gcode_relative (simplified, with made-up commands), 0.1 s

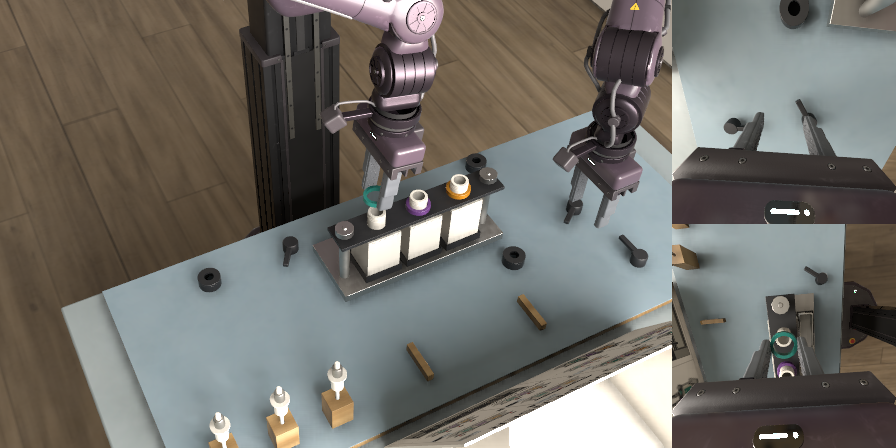R 428 -106 1033, 0 -14 -99, -100 1 0, 35. L 516 223 925, 0 -1 -100, -100 0 0, 52. Base. Camera 1178 -545 1933, -60 30 -74, 45 89 -1

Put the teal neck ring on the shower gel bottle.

T1 G91 G1 X-0.9 Y0.3 Z-6.7 A0.0 B0.0 C0.0 S25.2
T2 G91 G1 X-0.5 Y-0.2 Z0.3
